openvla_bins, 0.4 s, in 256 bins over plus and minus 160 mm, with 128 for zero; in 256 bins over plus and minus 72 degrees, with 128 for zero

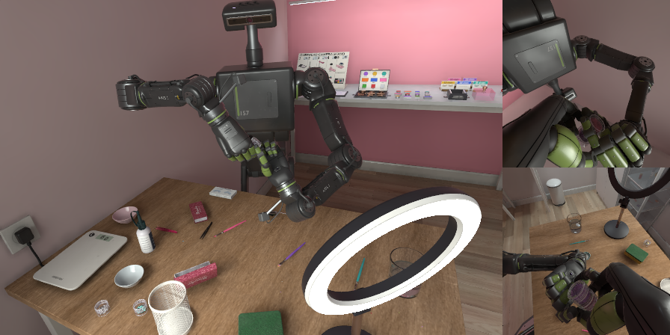R 1 -36 838, 35 46 82, 47 67 -58, 0, tips 17 32 122, 18 49 123, 6 46 61, -10 43 56, -22 42 51. L 7 -64 815, -49 -68 -54, 20 52 -83, 26, tips 13 -19 124, 15 -76 125, 6 -43 75, -10 -41 66, -21 -39 60. Base. Camera 621, -8 -89 -45

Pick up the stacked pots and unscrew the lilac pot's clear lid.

128 128 128 128 128 128 0 130 137 122 130 120 121 128 128 128 128 128 128 128 128 128 127 129 128 128 128 128 67 129 128 128 128 128 128 128 128 128 128 128 128 128 128 128 128 128 128
